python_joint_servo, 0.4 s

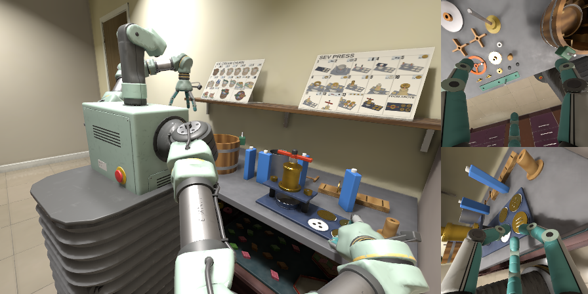R joints 114 140 -111 113 -74 53 -72, 255 -566 857, 88 19 -43, -42 -11 -90, 17, tips 0 -17 147, 14 9 146, -14 9 146. L joints 133 42 -114 80 -106 127 -101, 501 307 1094, 0 0 -100, 0 -100 0, 142, tips 0 82 147, 71 -41 147, -71 -41 147. Torso joints 248. Base. Camera -304 -548 1213, 77 57 -28, 60 -80 4
right.servo_j([1.992, 2.452, -1.933, 1.977, -1.289, 0.925, -1.252])
right.gripper.move(0.017)
right.move_thumb(0.000, -0.017, 0.147)
right.move_index(0.014, 0.009, 0.146)
right.move_middle(-0.014, 0.009, 0.146)
left.servo_j([2.317, 0.727, -1.993, 1.393, -1.843, 2.212, -1.755])
left.gripper.move(0.142)
left.move_thumb(0.000, 0.082, 0.147)
left.move_index(0.071, -0.041, 0.147)
left.move_middle(-0.071, -0.041, 0.147)
torso.move(0.248)
base.move(0.000, 0.000, 0.000)

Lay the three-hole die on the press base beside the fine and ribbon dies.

right.servo_j([1.978, 2.452, -1.909, 1.986, -1.282, 0.932, -1.243])
right.move_middle(-0.014, 0.008, 0.146)
